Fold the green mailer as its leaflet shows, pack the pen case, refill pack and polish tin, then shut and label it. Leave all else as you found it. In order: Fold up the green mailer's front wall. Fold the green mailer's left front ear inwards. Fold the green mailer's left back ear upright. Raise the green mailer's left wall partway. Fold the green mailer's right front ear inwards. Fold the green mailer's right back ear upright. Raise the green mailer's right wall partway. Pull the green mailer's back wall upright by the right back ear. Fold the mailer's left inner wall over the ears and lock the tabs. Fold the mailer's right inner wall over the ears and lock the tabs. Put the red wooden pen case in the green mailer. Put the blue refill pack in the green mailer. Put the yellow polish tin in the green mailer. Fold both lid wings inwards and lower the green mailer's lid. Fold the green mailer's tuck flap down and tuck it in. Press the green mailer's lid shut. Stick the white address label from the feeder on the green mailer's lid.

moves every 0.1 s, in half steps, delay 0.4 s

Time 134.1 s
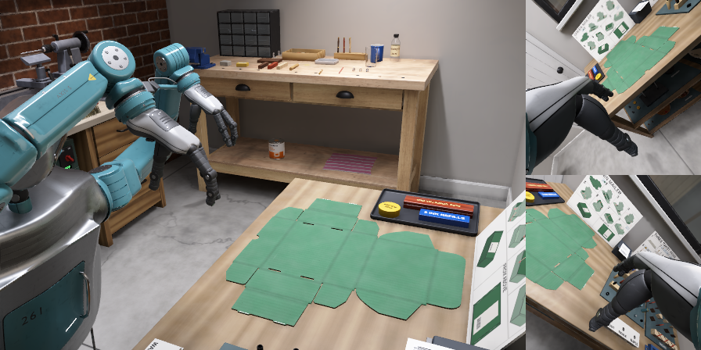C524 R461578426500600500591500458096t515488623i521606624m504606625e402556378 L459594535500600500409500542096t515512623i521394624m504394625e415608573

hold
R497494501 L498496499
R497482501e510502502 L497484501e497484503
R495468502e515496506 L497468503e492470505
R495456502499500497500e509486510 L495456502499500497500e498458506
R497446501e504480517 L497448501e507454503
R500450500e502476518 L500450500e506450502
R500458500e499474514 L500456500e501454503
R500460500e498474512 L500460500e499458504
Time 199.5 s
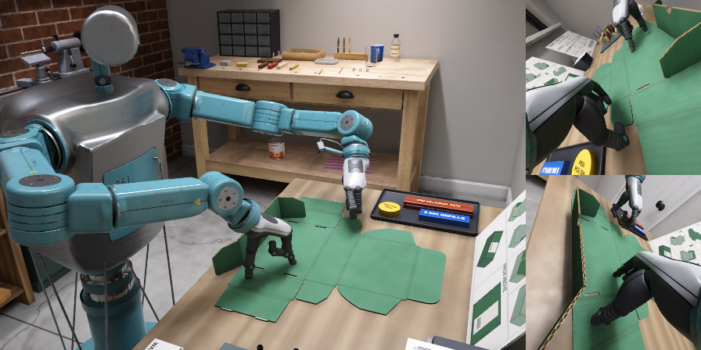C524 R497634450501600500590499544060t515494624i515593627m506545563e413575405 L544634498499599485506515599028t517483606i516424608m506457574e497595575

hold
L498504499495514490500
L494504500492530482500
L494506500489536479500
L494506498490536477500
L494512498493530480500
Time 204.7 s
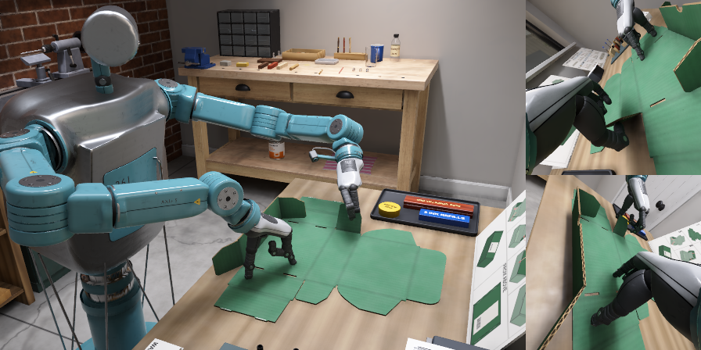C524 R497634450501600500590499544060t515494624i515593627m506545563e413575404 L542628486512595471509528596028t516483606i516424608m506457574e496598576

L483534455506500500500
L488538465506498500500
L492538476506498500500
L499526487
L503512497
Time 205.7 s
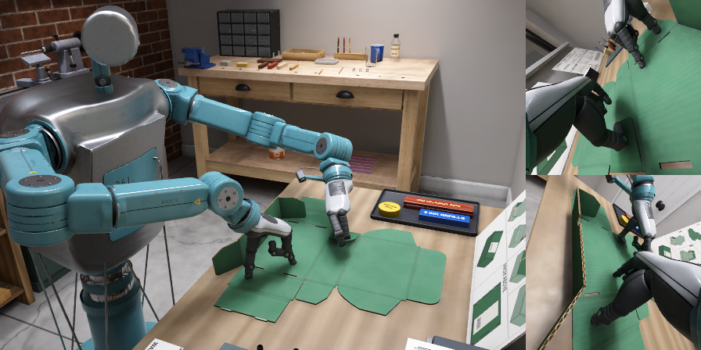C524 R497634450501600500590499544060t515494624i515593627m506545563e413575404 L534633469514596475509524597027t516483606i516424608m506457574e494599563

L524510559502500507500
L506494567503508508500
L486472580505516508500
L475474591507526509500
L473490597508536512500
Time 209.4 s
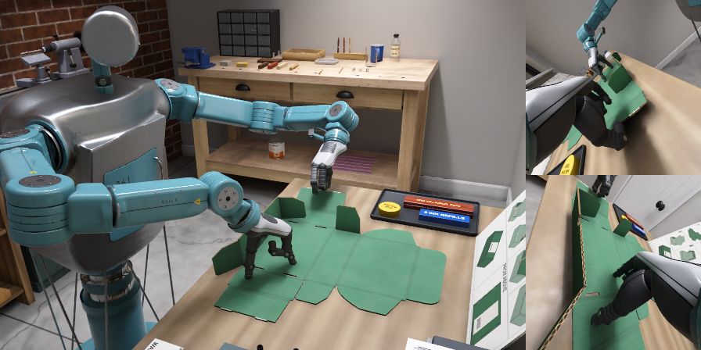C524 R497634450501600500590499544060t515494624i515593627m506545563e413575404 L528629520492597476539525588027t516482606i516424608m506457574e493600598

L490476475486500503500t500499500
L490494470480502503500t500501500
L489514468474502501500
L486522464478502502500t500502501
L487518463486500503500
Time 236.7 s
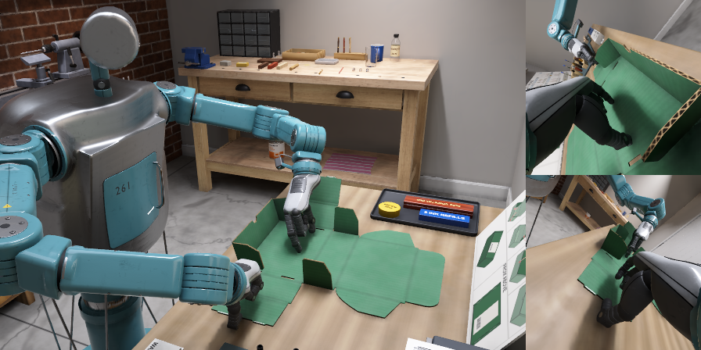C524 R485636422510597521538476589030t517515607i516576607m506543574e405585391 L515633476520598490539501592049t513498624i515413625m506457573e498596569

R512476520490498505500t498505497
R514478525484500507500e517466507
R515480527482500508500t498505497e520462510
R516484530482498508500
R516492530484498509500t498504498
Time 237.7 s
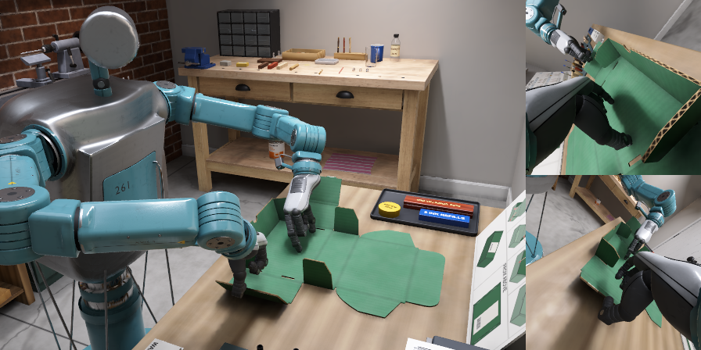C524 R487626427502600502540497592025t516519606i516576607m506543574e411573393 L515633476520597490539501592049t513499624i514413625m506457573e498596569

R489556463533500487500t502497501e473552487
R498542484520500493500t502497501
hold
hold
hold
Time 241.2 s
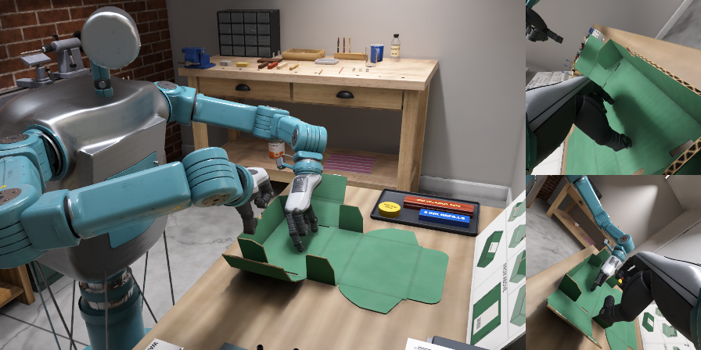C524 R492599439521593529534465587025t516520605i516576607m506543574e409575392 L515634476520597490539502592051t511501623i514413625m506457573e498596569

Rt500499501i499501502
Rt501495508i498507510
Rt503486515i498518516
Rt499477516i500523514
Rt497477509i501517506
Rt498485502
Ri501503499
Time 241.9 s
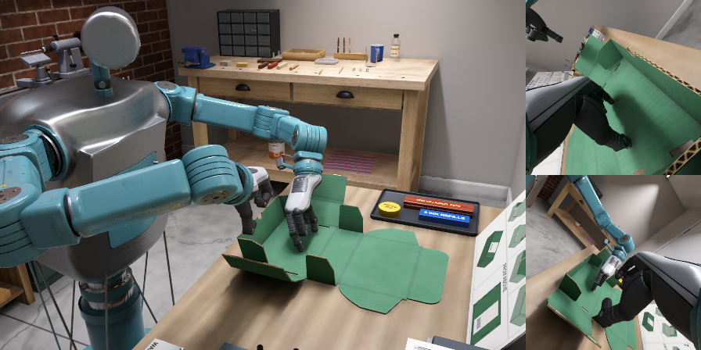C524 R492599439521594528534466588032t517515611i515582615m506543574e409574392 L515634476520597490539502592051t511501623i514413625m506457573e498596569

Rt500497499
Ri500506498
hold
Rt500499500
hold
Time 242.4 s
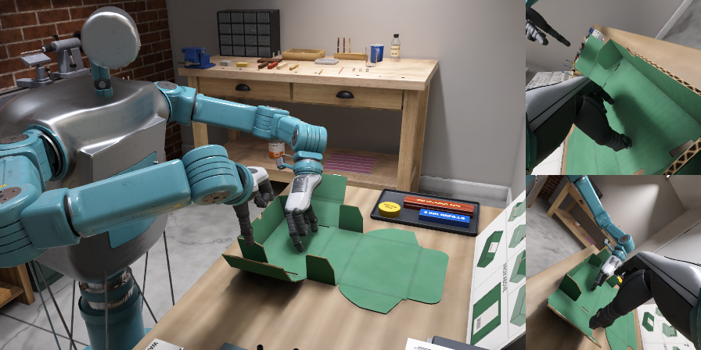C524 R492599439521594528534466588067t516490624i515600625m506543574e409574392 L515634476520597490539502592051t511501623i514413625m506457573e498596569

hold
hold
R495510519494502500500t500504501i500495501 L498512499501500503500
R485516539486504499500t500509502i500490501 L498494499500500500500
R479516548480506496500t500511501i500489500 L496484494
R477516549480506496500t500513500 L494480489
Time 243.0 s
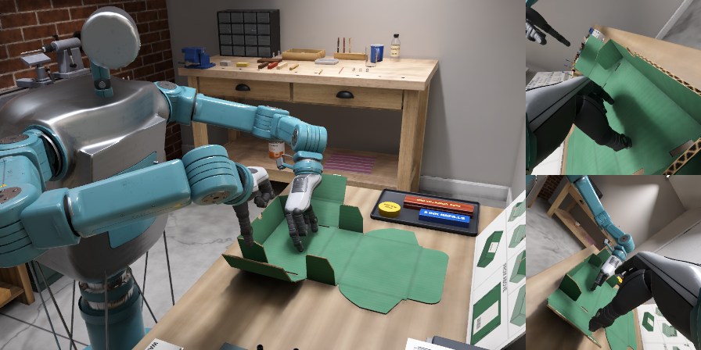C524 R492599439521594528534466588070t515488623i515603625m506543574e409574392 L515634476520597490539502592051t511501623i514413625m506457573e498596569

R477516549482504497500t500510500i500492499e492474499 L493488484501504503500t501500500i500499500m500500502
R479518548482504497500t500511500i500489500e500468504 L495500481500506504500
R479518548480504496500t500512500i500487500 L495508485i500499500m500500501
R477518549480504496500t500511500i500488500 L498514495500502500500
R477520549482504497500t500510500i500488500 L499522502
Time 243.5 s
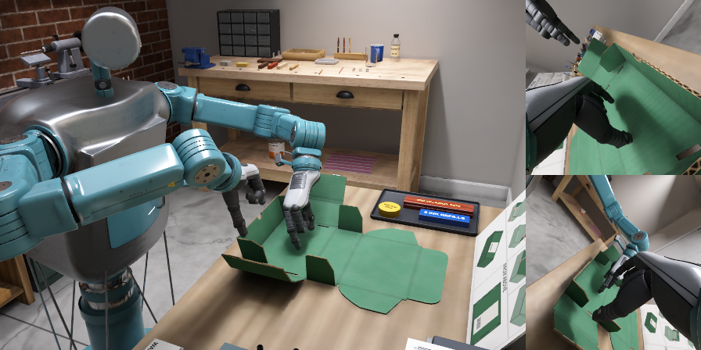C524 R488603449524596513537479590050t516502625i515590625m506543574e406571391 L514631475520597490540501592048t515496624i515411625m506457573e498595569

R479520548482504497500t500509500i500495500 L502526501
R483524545486504497500t500509500i500495500 L500526500
R487532540490502498500t500500499i500496499 L501532503
R493540536t500509498i501485497m500500498 L503534503
R497546529t500503500i500498500m500501500e523502513
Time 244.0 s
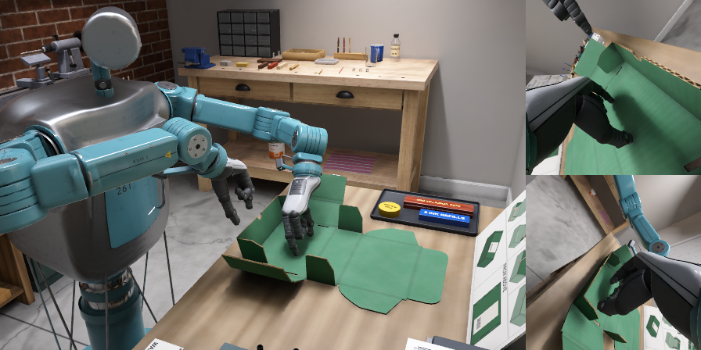C524 R482607461527596494540494591025t515517625i515572626m506543574e408563393 L514633472518598489542502591049t515497624i515410625m506457574e498596566

R504554512499502502500t500508499i500495499m500500499 L506532502t502498501
R511554500t501517496i502487496m500500497
R517536494t499500500i500501500m500500501 Lt503497501
R521514491i499508502 Li501499500
R521502491 Lt503496501
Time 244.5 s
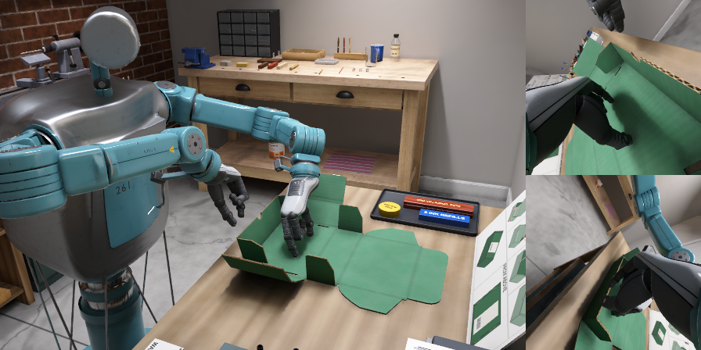C524 R479617471528595487542500591012t515526624i516563624m506544573e414560397 L513633472520598490542501591050t514498624i515410625m506457574e498596565

R519500490
R519502490t500498501 Lt503495502
R518502492t500498501
R510500497t500498501 Lt504495501
R500494500
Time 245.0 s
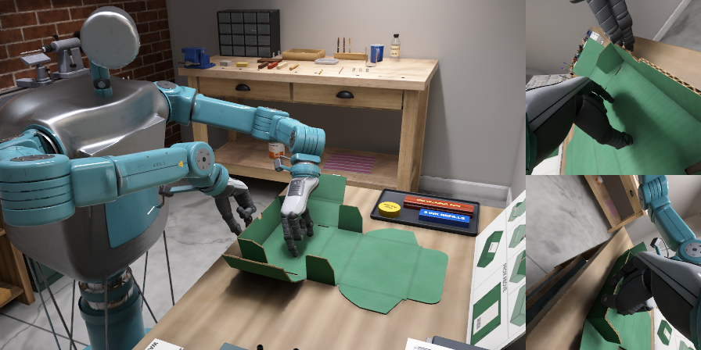C524 R482623469528595487542500591012t515528624i516566625m506544574e417564398 L513633472520598490542500591050t514498624i515410625m506457574e498596565

R495482502
R495468502 Lt504495501i500499501
R498460495t500501499
R505460483 Lt504494501
R526468456499500504500e487488495
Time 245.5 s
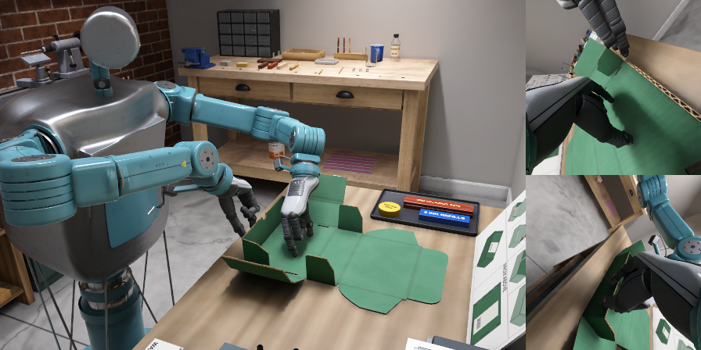C524 R484621469528595487542500591015t515526625i516567625m506544574e417564398 L513633472520598491542500591050t514498625i515410625m506457574e498596565

R550480433495502509500e498496499 Lt504494500
R567492427493504508500e516506508 Li500498499
R575498435493502508500e531506519
R581502441492502505500 Lt505494500
R587504448490504503500
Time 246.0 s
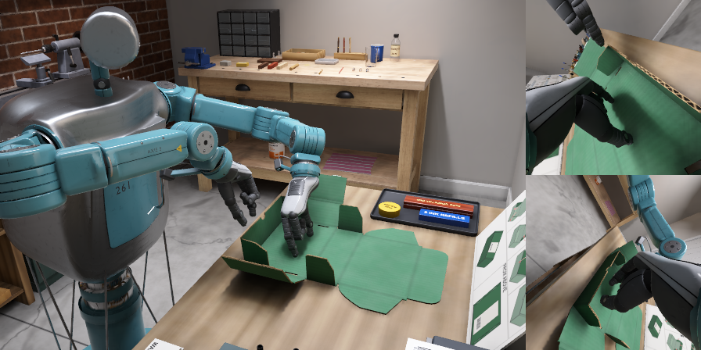C524 R486612463526595486542502591014t515527624i516567625m506544574e414560397 L513633472520598490542500591049t514497625i515410626m506457574e498596565

R588506451489504502500
R572506459490504503500
R538506478
Li500501500
hold
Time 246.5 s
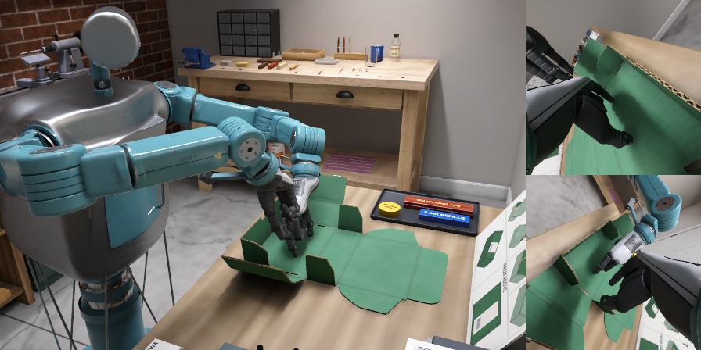C524 R506611446520595478545511589014t515527624i516567625m506544574e423562403 L513633472520598491542500591050t515497624i515409625m506457574e498596565

R503502499500500500500 L503502499500500500500t505493501
hold
R503502499
Lt500499501
Lt499500500
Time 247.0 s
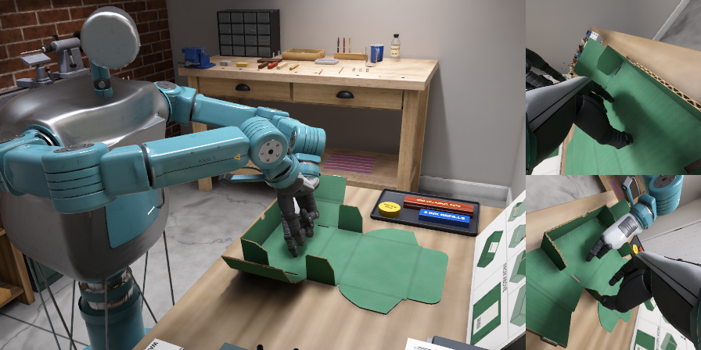C524 R513611442519595475546514588014t515527624i515567625m506544574e429564408 L513633472520598491542500591049t515497624i515409625m506457574e498596565

hold
R521522489497500501500 L502518501499500504500t498501500
R551548475496502500500 L503534503496500505500t498501500
R548546476496502500500 L503540503t498501500
R526524489 L507542505499500504500
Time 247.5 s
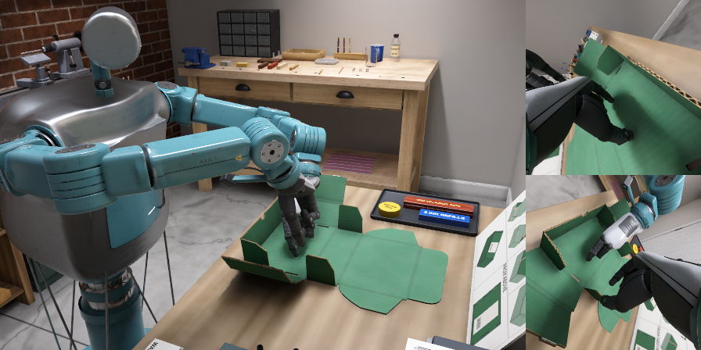C524 R513611442519595475545514588014t515527624i516567625m506544574e429564408 L514633472520597491542499591046t518494625i515410625m506457574e498595565

hold
hold
hold
hold
R510520497t500502500i500497500
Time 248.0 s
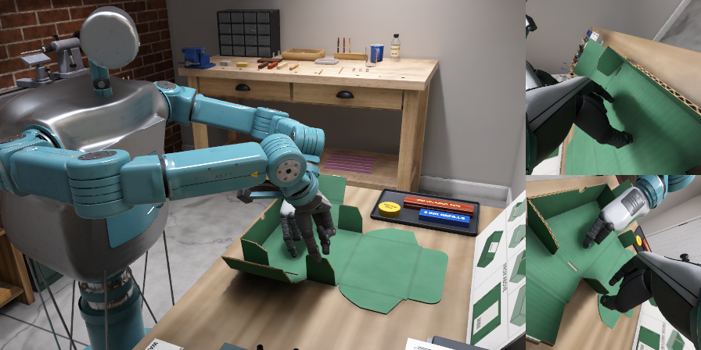C524 R520618438519594472546517587014t515527624i515567625m506544574e434569413 L513633472520598491542500591049t515497624i515410625m506457574e498596565

R513538499500498500500t500504500i500496500 Lt501500501
R515538499i500495500
R513528499t500503500i500495500 Lt502500501
R509518499t499503500i500495500 Li500501501
Ri500495500
Rt500503500i501495500 Lt503500501
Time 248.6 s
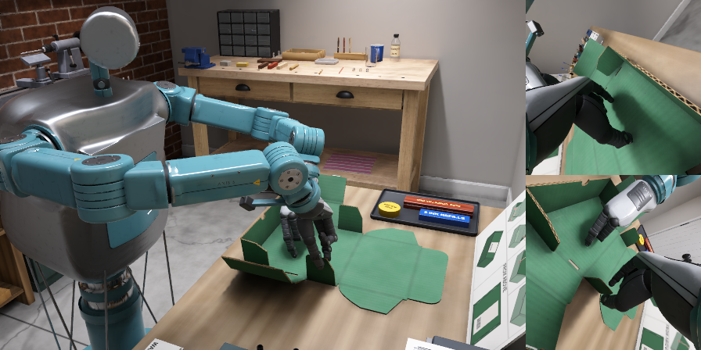C524 R521623438519594472545517588010t516529624i516564625m506544574e435571413 L513633472520598491542500591049t515497624i515409625m506457574e498596564

Rt500503500i501495500
R505502498t500503500i500495500
R503500499t500503501i500495500
R495492502504500501500t500503501i500496500
R484484507508498501500t500504500e482488480 Li500500499
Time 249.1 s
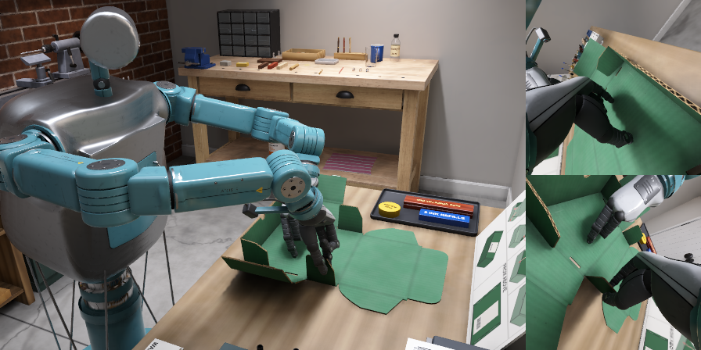C524 R522625438519594472545516588002t515533624i516557626m506544574e436573414 L513633472520598491542500591048t515497624i515410626m506457574e498596564

R476482512511496500500t500506498i501493498e476486473
R475486516509496499500t502517493i503482492m500500497 Li499500499
R474492518509498499500t504526488i506472486
R472496517511498500500t504529486i505469483m500500497
R467502517510498502500m500500497
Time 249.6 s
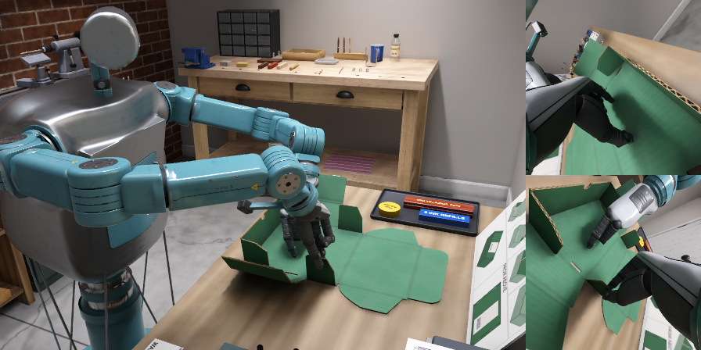C524 R519623439520595476545513589000t515536625i516553626m506544574e434572412 L513633472520598491542500591048t516497625i515410626m506457574e498596564

R467508519510496502500m500500497 Lt502500500i501500500
R468514522510496502500m500500497
R469520520510498502500i506469483m500500497
R467528517 Li500500501
R473534515504498506500t505526488m500500497 Lt503495501
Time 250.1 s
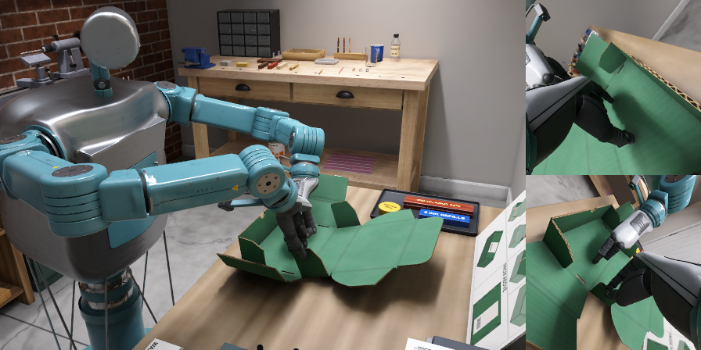C524 R511621444522596484543505590000t515539624i517551625m506544570e427571405 L513633472520598492541499591050t518498625i514410625m506457574e498596564

R486532508506498517500e505508504 Lt504494501
R501530498511498528500m500500497e523510518 L505536504t505493501
R508528495512500530500 L502520501499500504500t505492501i501501500
R508530495512500530500 L499502497499500502500
R507530492510498530500t502527487m500501499 L497484497499500502500t505492501
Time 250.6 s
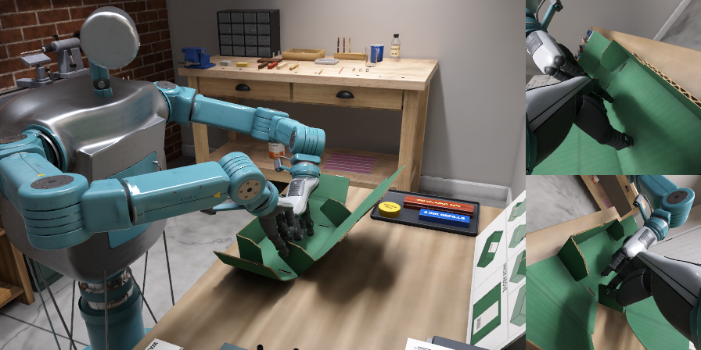C524 R503623449522597491542499591000t515540623i517551626m506544566e422573400 L513633472520597490542501591053t514501624i514409625m506457574e498596565

R505530491509498527500 L499470497
R503528493506500517500 L501476498t499501500
L503492497t497504500
R503526493499500504500
hold
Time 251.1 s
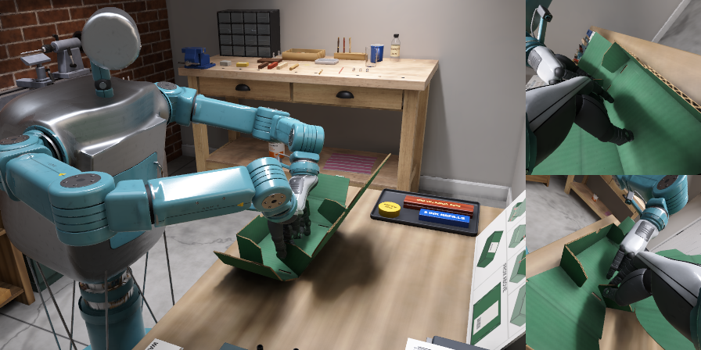C524 R503625449497600502541499591000t518540623i517551626m506545563e429575406 L513631472520598491541500591045t518493625i515410625m506457574e498596565

hold
L503504499
hold
hold
L505506498
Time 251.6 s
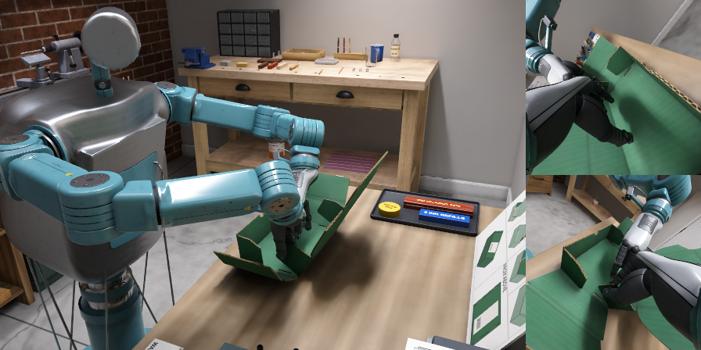C524 R503625449493600505541499591000t518540623i517551626m506545563e431576408 L513629472520598490541501591048t516496625i515410625m506457574e498594564

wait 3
R493526497492510488500
R483528504484516475500
R479530505482512469500
R481530505484504470500e460484470
R483530504487500478500e473488481
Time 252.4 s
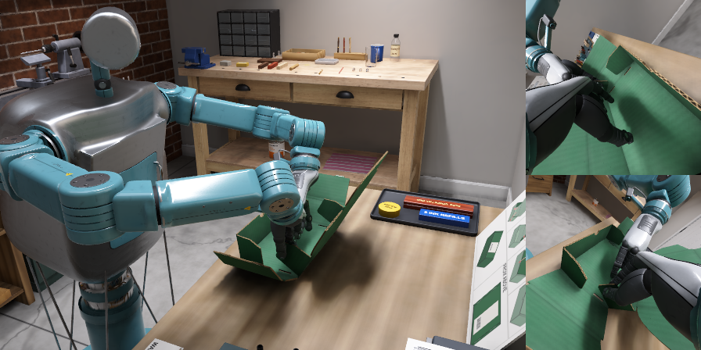C524 R503625449493600504541499591000t518540623i517551626m506545563e431576408 L513629472520598490542501591048t516496625i515410625m506457574e498594564

R488530504492500488500
R496528500503500510500
R501524496514500529500
R507522494520500538500
R507522494520500538500
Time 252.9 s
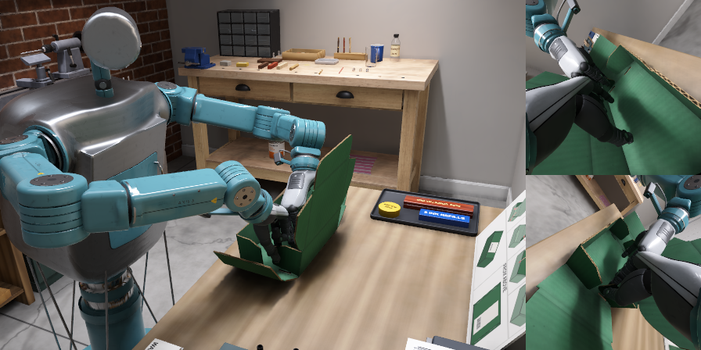C524 R500628451518598490548500588000t517540623i517551626m506545563e420572399 L513629472519598490542501591048t516496625i515410625m506457574e498594564

R503522497511500526500
hold
Rt503528487i506470484
hold
L500494500i500503500
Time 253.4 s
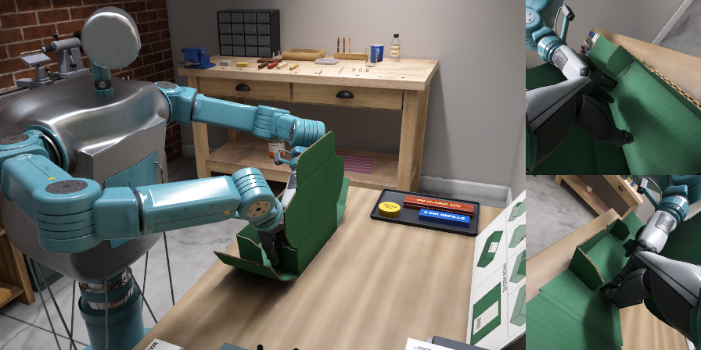C524 R499630451499600502549499587000t517540623i517551625m506545562e425576402 L513629472520598490541501591048t516496625i515410625m506457574e498594564

R500522496502498507500 L499460508t500494500i500508500
R500522496503498510500 L498424523501502503500t500491500i500512500e509458516
R499522497505500510500 L503418546501506509500t500491500i500512500
R499522497505500510500 L514430568503508514500t500492500i500511500
L522442582503510514500t500492500i500505500
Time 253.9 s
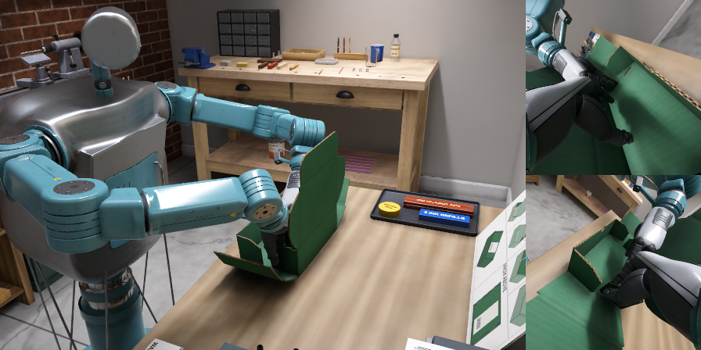C524 R499630452495600503549500587000t517539624i517550625m506546561e426577403 L513628472519598491542501591047t515496625i515412625m506457574e498594564

L529450586499508513500t500491500i500504500
R497522497502500507500 L538472590495506509500t500499499i500505499
L545490593490504503500t500490498i501515497m500500498
L552502593489502502500t500499500i500501500m500499500e486506570
L552504593487502501500t500490498i500505499m500500499
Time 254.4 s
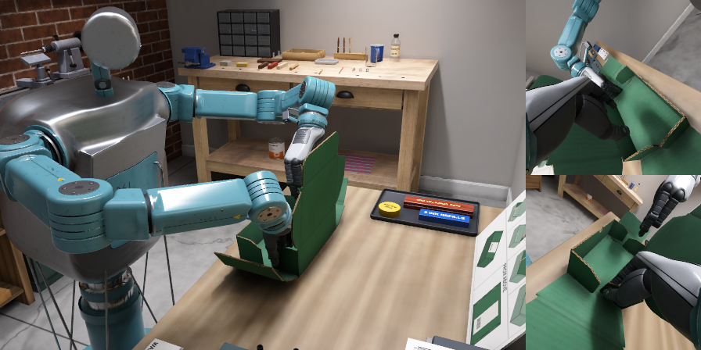C524 R500630452492600505548499588000t517539624i517550625m506546561e428578404 L515608488510599490547504588027t515483625i515427626m506457574e500586573

L552506593485502501500t500501500i499493501m500500501
L552508593483502500500
L552520591478504502500m500500501
L548536581470506505500t500502501
L531566547466508510500
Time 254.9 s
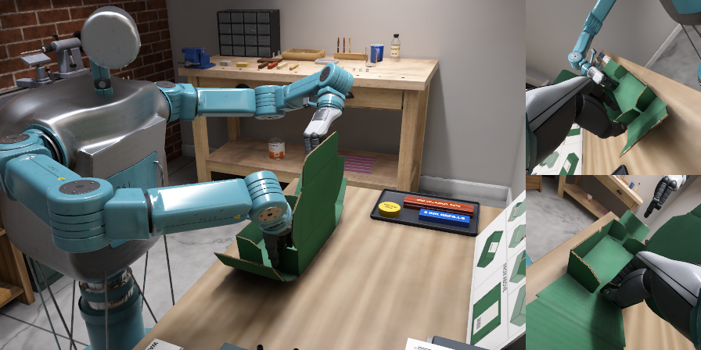C524 R500630451491599505548500587000t517539624i517550625m506546561e428577405 L527605513507598479549515586014t515474624i516434624m506456573e497587591

L510586506466510515500e490550492
L489564468476508517500
L475526443487504516500
L466502429495502517500
L463494423496502520500
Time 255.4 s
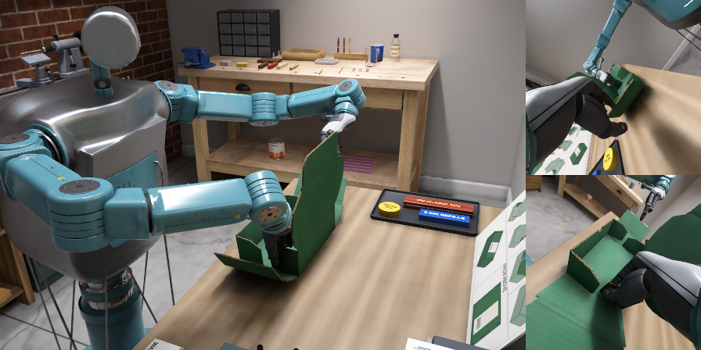C524 R500630451491599505548500587000t517539624i517550625m506546561e428577405 L537616531500589454552540576020t515478624i515429625m506457574e492594600

L467498431491502522500
L472504444488502521500
L477502455491502518500
L482498459494502515500i500499501e500508483
L483498461494502510500
